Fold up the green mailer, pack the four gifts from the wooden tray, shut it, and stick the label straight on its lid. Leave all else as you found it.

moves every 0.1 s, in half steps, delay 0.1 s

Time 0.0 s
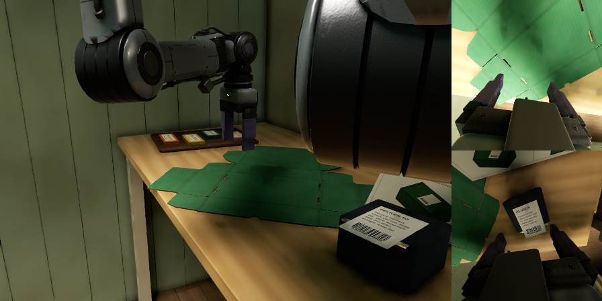C515 R553536368500600500542500409094e514499289 L501551449500600500542500409094e458503372

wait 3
R500496500 L500496500
R500484500e500484500 L500484500e500484500
R500468500e500466500 L500468500e500466500
R502456500e500456500 L502456500e500456500
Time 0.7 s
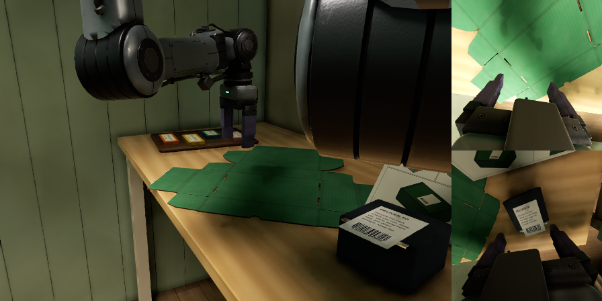C515 R553532368500600500542500409094e514496289 L501547449500600500542500409094e458499372

R500454500e500458500 L500454500e500458500
R500458500e500460500 L500460500e500460500
R500472500e500466500 L500472500e498466502
Re500482498 Le498482502
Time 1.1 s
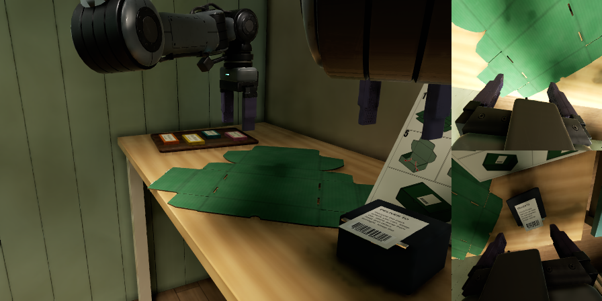C515 R554523368500600500542500409094e514487289 L501538449500600500542500409094e458490372

hold
hold
hold
hold
B500503500
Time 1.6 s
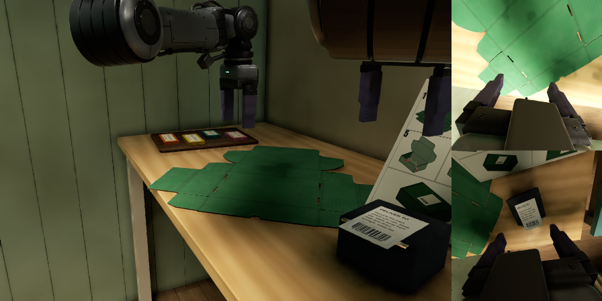C515 R554524368500600500542500409094e514487289 L501538449500600500542500409094e458490372

B500509500
B500519500
B500528500
B500537500
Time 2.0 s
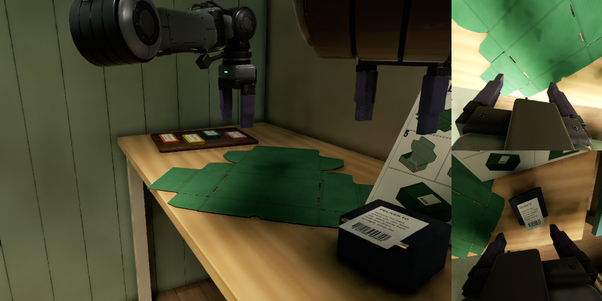C515 R551524373500600500542500409094e511487296 L499538453500600500542500409094e455490379

B500545500
B500552500
B499557500
B499562500
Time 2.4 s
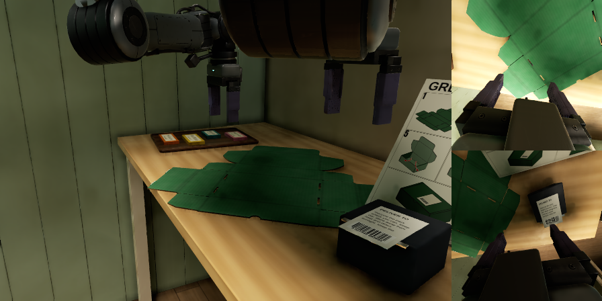C515 R543523392500600500542500409094e501487316 L490538473500600500542500409094e445490399

B500565500
B500567500
B500568500
B500567500
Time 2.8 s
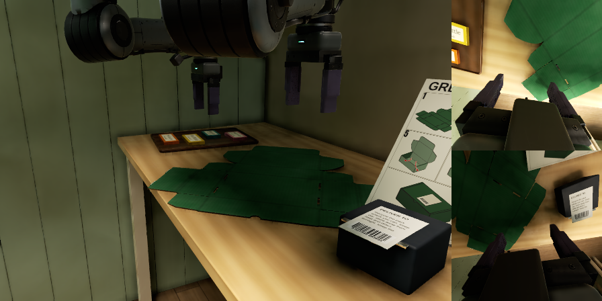C515 R530523419500600500542500409094e489487343 L478538499500600500542500409094e433490426

B500565500
B500562500
B499558500
B499553500
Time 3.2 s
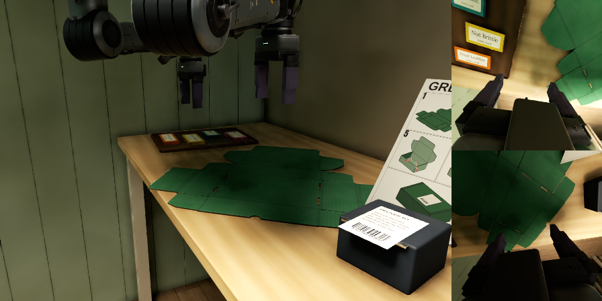C515 R518523445500600500542500409094e477487368 L466538525500600500542500409094e421490451

B500546500
B500538500
B500530500
B500521500
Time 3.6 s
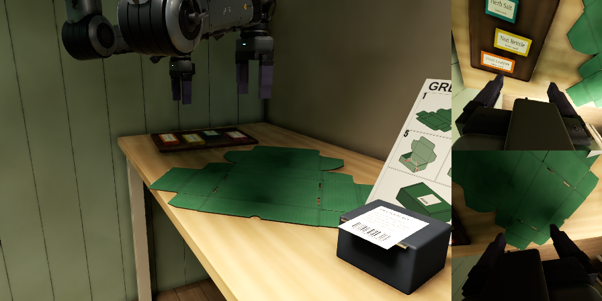C515 R510523462500600500542500409094e469487384 L457538543500600500542500409094e414490467

B500512500
hold
hold
hold
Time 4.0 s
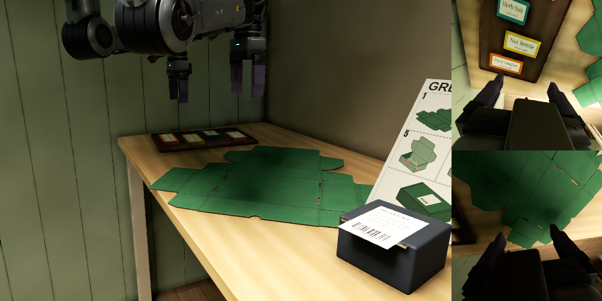C515 R508523466500600500542500409094e468487386 L455538547500600500542500409094e412490469

hold
hold
R534530501508500499460 L514514457500484500460
R570558502514500495460 L530528414500470500460
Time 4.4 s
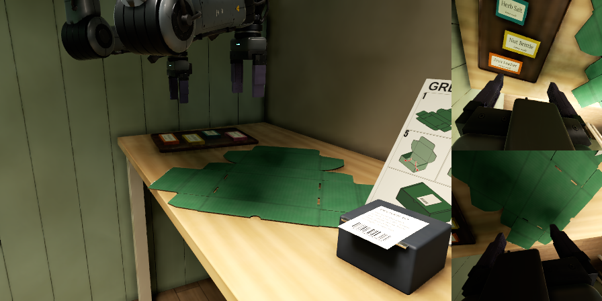C515 R509524466500600501542501409094e468487386 L456538546500600500544500410094e410490468

R583570497517498493460 L534534395500464500460
R582568501519498494500 L533530403500464500460
R580566505519500494460 L535530407500464500460
R580566503519500494460 L535532403500464500460
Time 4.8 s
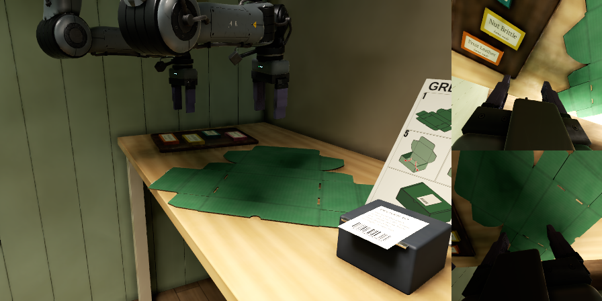C515 R526539466504599514543511410067e471486386 L463545524500600500566501425053e396489463

R578572503519498494460 L535532401500464498460
R570578504517498493460 L533532403498464498469
R552586505517500493469 L533536407498464500500
R532586503517500493500 L532544411500464500500
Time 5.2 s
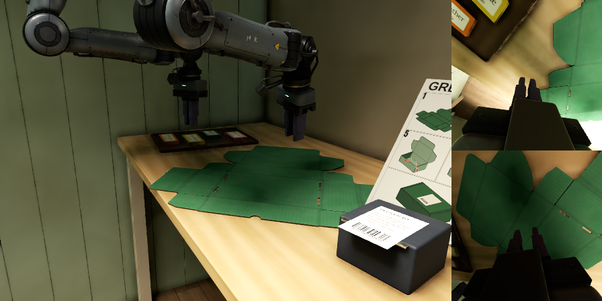C515 R542556467508596526544520413010e477484389 L471552502500600500584500446000e387488469

R512556501512500495500 L520568434500464500500
R502520500 L512582461500466500500
L508554483500478498500
hold
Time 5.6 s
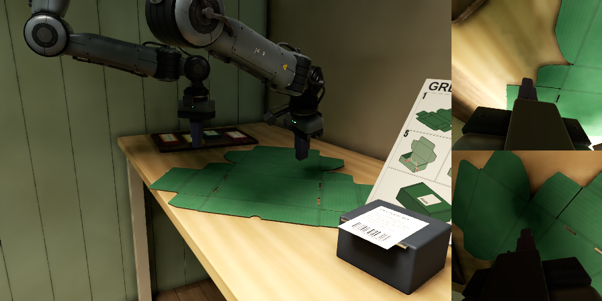C515 R545565467510594533545525414000e479484389 L475567489499600501595501469000e389488473

L500500500
hold
hold
hold
hold
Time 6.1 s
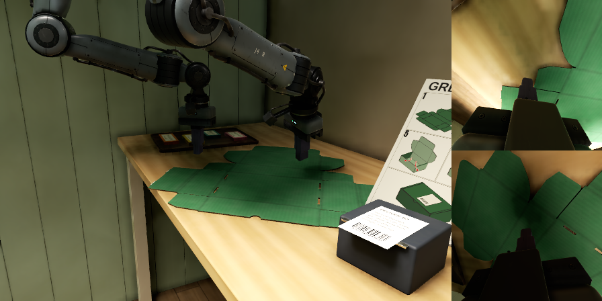C515 R545565467510594533545525414000e479484389 L475568489500600500596500471000e389488472

L502500500
hold
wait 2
R500532500 L500530500
R502558500 L500558500
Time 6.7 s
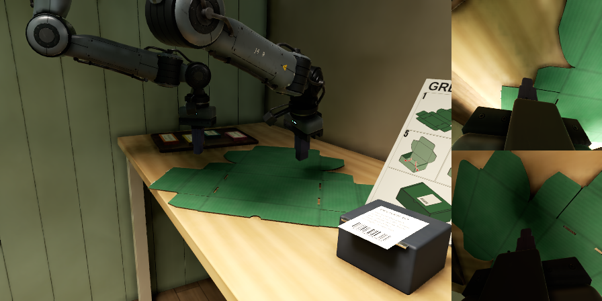C515 R545566468510594533545525414000e480483390 L476568489500600500596500471000e390489472

R502546500 L500548498
R500522500 L500524498
R498516500 L500516500
R500514500 L500514500
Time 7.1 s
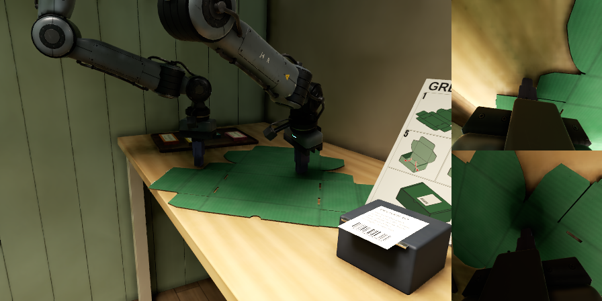C515 R545575467510594533545525414000e483481392 L476577489500600500596500471000e393489473

R500508500
hold
R500504500
hold
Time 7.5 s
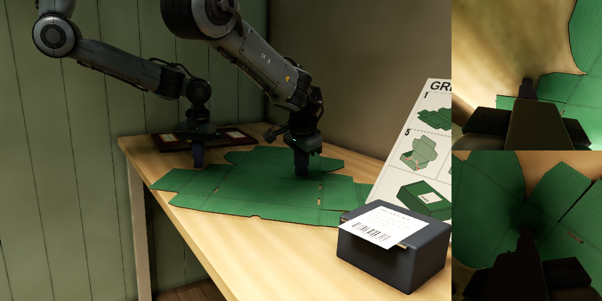C515 R545576467510594533545525414000e484481393 L476578489500600500596500470000e393489472

hold
hold
R500506500 L506506499
R500510500 L512504497
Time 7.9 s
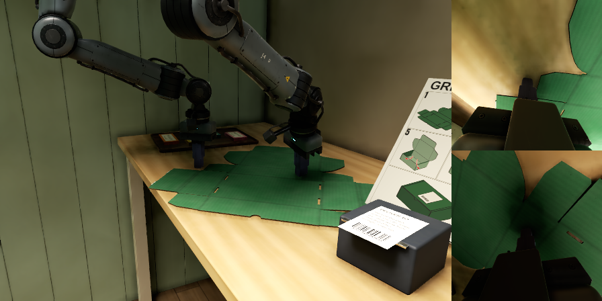C515 R545576468510594533545525414000e484481393 L476578489500600500596500470000e393489472

R498510502500498500500 L519504494
L523502492
L525502490
L523498490
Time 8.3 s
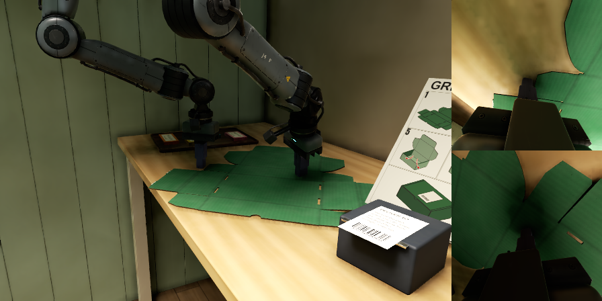C515 R545577468510594532546525414000e485481393 L479578488500600500596500470000e396489473

L512490495
R496508500 L508478497
L510468497
L514466495
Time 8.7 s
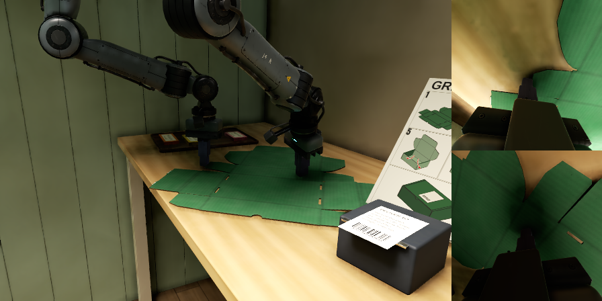C515 R545577468510594533546525414000e485481393 L480574487499600501596501471000e396490473

L517466493
L517468493498500498500
L500484498
L480502504
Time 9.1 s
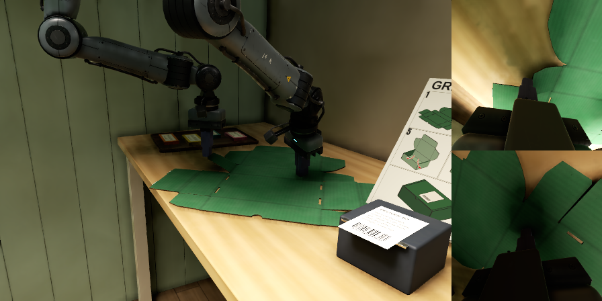C515 R546577468510594533546525415000e485481393 L482568487500600500596500471000e395489473

L471518507
L479530506
L490536503
L496536502e507502509
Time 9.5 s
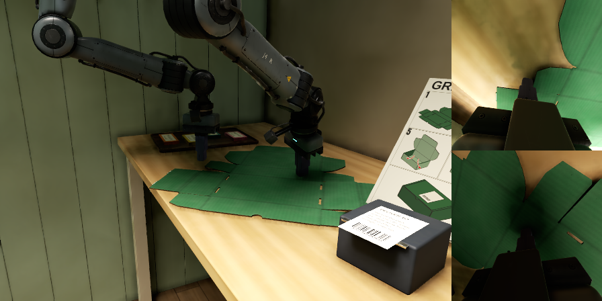C515 R546577468510594533546525415000e485481393 L478574488500600500596500471000e393489472

L506524499e513502511
L514506497e516502505
L519482494
L514462495
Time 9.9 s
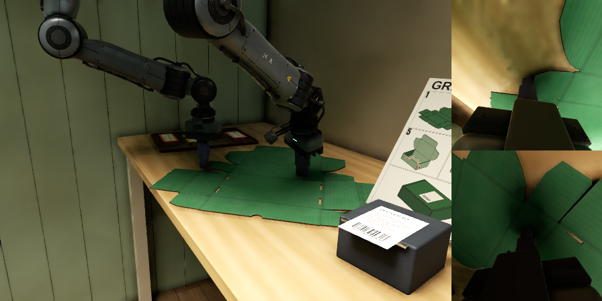C515 R546577468510594533546525415000e485481393 L480576487500600500596500471000e396490474

L525448492
L541444488
L558450481
L570460478
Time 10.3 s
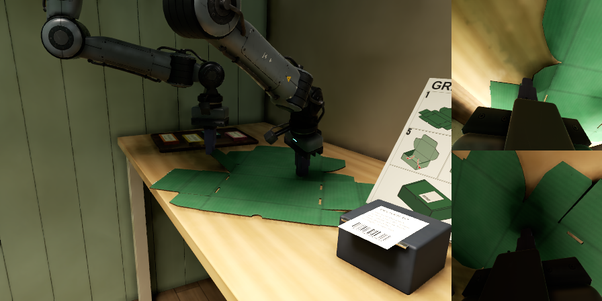C515 R546577468511594533546525414000e485481393 L487564485499600500596501471000e400490475

L576480477497500490500
L568496480496500482500
L558512481492500473500
L554524483491500469500
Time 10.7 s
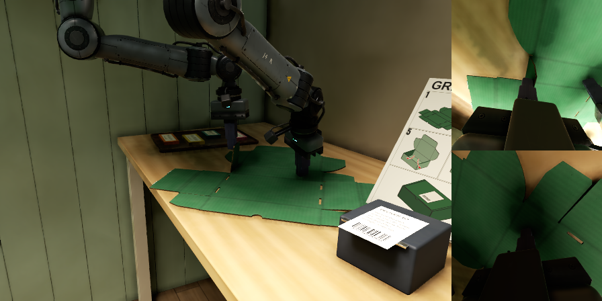C515 R546577468510594533546525415000e485481393 L503563480512599496595488471000e408490471

L546536484491500467500
L539544488491500469500
L527546490494500479500
L516542495
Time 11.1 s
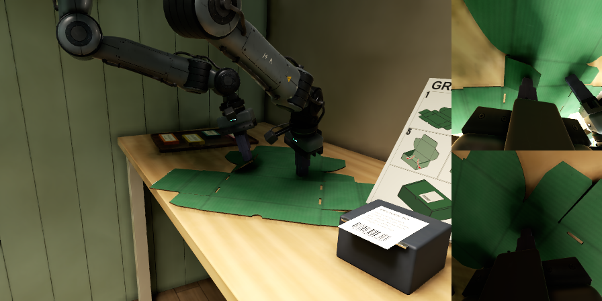C515 R546577468510594533546525415000e485481393 L512572477532594490590467472000e411489464

L508526499
L500506500
L488476503500500502500
L475454508501500508500
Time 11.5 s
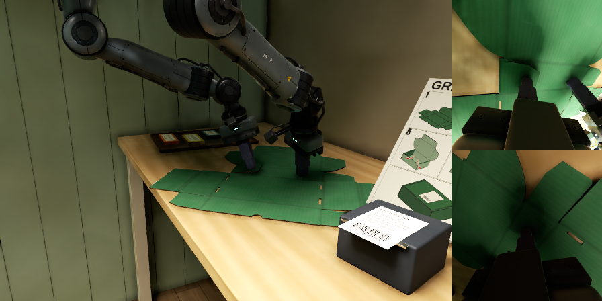C515 R546577468510594533546525415000e485481393 L512573477532594490590466472000e411489464

L465452511506500519500
L461458512510500527500
L455468514509500531500
L453474514509500531536
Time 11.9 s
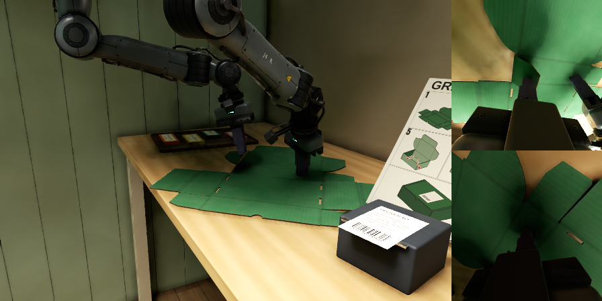C515 R546577468510594533546525415000e485481393 L504563480515599496594484471000e408490469

L463472511506500523500
L477468508503500514500
L482468504503500510500
L484468505503500508500
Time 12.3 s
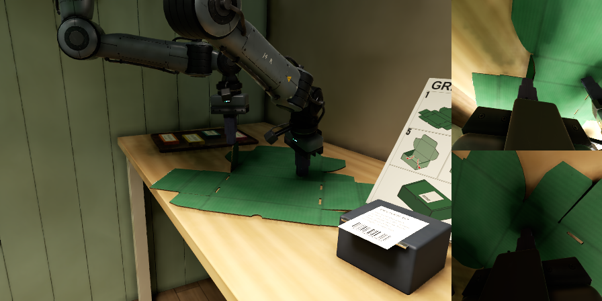C515 R546577468510594533546525415000e485481393 L498556481503600499596497470013e407490475

L488480503501500506500
hold
hold
hold
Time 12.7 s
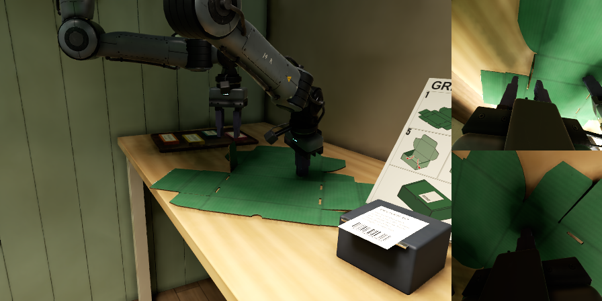C515 R546577468510594533546525415000e485481393 L497554482500600500596500470036e407490476

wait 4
L496502502
hold
hold
hold
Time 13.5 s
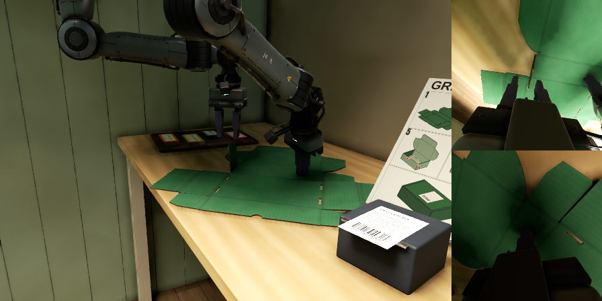C515 R546577468510594533546525415000e485481393 L497554482500600500596500470036e406490476

hold
R497472488496506500500 L512524501
R503442470490510499540 L524550502
R518452439488512499540 L520562500
R532478415486514499540 L510566499
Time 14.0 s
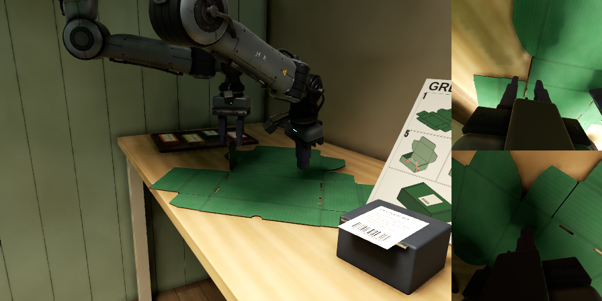C515 R547568461513596527540520411002e479485387 L500563482500600500596500471036e412490475

R531494402484514501540 L502568498
R531498400484514501534 L500564498500500500464
R531498402484516499500 L502538502
R531498402484516497500 L502512500
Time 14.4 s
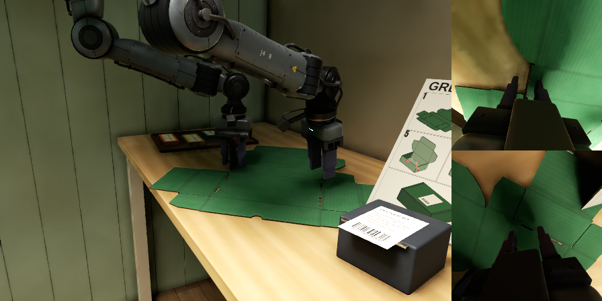C515 R554567439515598514530508405050e478487377 L501576482500600500596500471035e416490474

R531498404486514499500
R533502407488510499500
R539518421492506499500
R544534438
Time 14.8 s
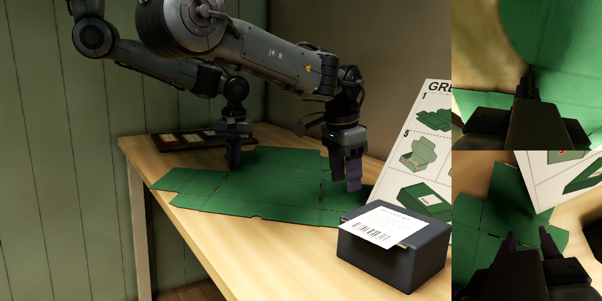C515 R561569419517598504522500402050e480487369 L500576482500600500596500471006e416490474

R529526467
R511508489
hold
hold
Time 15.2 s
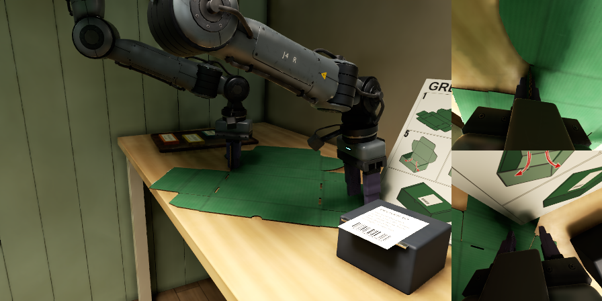C515 R565572415517599504522500402050e483487369 L501576482500600500596500471006e416490474

R506510499
R512518497
R518516496
R518510496
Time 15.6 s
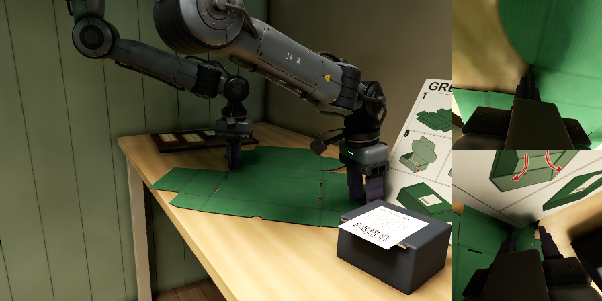C515 R567575414517598504522500402050e486485370 L501576482500600500596500471006e416490474

R512506495 L498500502
R506502497 L496500504
L493500505
R500500498 L495500506
